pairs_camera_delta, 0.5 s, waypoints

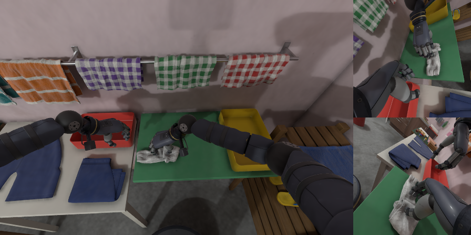R -66 160 732, -2 63 77, -100 0 -2, 38, tips 15 20 124, 21 73 125, 4 73 125, -13 74 121, -28 76 109. L -240 99 681, 0 64 77, -79 47 -39, 38, tips 15 -21 124, 21 -74 125, 4 -73 125, -13 -74 121, -28 -75 109. Base. Head 0 50. Camera 1529, 0 -64 -77

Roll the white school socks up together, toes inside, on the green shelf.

R: position x=+0 y=-14 z=-17 rotation rx=+0.0 ry=-1.6 rz=+1.4 grip=+1 thumb thumb_x=+0 thumb_y=+0 thumb_z=+0 index index_x=+0 index_y=+0 index_z=+0 middle middle_x=+0 middle_y=+1 middle_z=+0 ring ring_x=+0 ring_y=+0 ring_z=+0 little little_x=+0 little_y=+0 little_z=+0 | L: position x=+0 y=+0 z=+0 grip=-1 thumb thumb_x=+0 thumb_y=+0 thumb_z=+0 index index_x=+0 index_y=+0 index_z=+0 middle middle_x=+0 middle_y=+0 middle_z=+0 ring ring_x=+0 ring_y=+0 ring_z=+0 | base forward=+0 left=+0 turn_left=+0.0 | head pan=+0.1 tilt=+0.0
